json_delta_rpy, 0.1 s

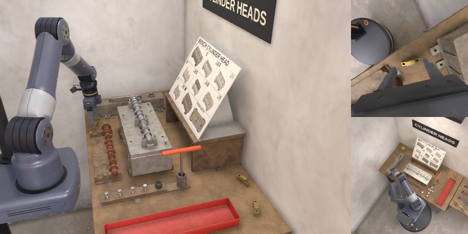R 245 465 33, 0 0 -100, 24 97 0, 73. Base. Camera 284 -941 793, 22 84 -49, 97 -26 -1

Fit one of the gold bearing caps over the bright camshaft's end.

{"arm": {"position": {"x": 0.9, "y": 1.1, "z": -9.4}}}
